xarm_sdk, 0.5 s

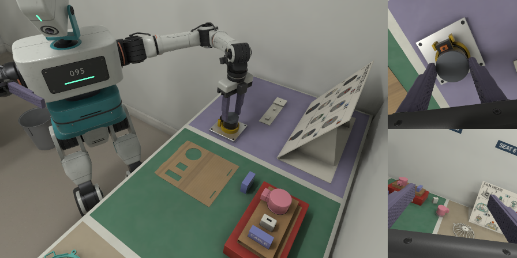R 444 -173 1166, 85 52 -7, 52 -83 19, 128. L 416 477 883, 0 0 -100, -12 99 0, 57. Base. Camera 1029 -46 1531, -64 37 -68, 50 87 1
right.set_servo_cartesian([444.2, -173.0, 1166.5, 110.5, -78.2, 101.2])
right.set_gripper_position(850)
left.set_servo_cartesian([415.9, 476.7, 883.3, 179.8, -0.2, -173.0])
left.set_gripper_position(382)
base.move(0.0, 0.0, 0.0)

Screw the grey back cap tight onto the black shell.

right.set_servo_cartesian([444.5, -173.0, 1166.3, 110.6, -78.2, 101.1])
left.set_servo_cartesian([416.1, 477.1, 882.3, 179.8, -0.2, -173.0])
left.set_gripper_position(461)
